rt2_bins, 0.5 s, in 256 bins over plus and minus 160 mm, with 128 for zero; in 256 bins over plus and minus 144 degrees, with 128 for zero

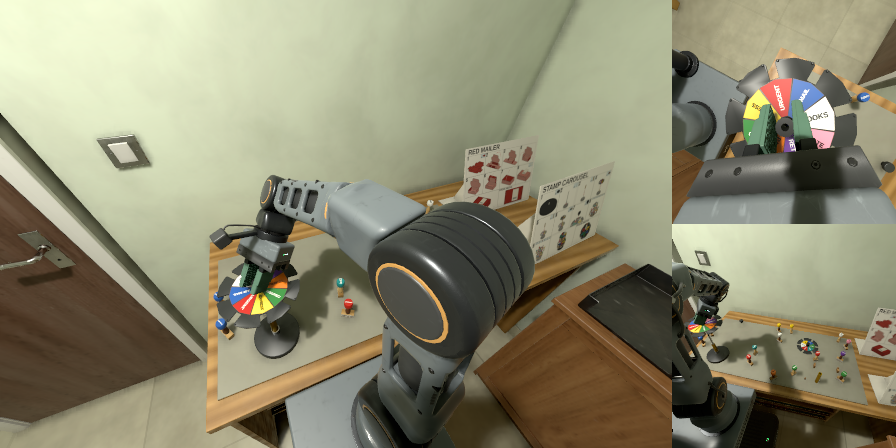R 336 191 267, -37 51 -77, 80 60 1, 21. Base. Camera 18 136 674, 70 -27 -66, -37 -93 0

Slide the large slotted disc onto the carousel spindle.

0 128 128 119 128 128 128 254 128 128 128
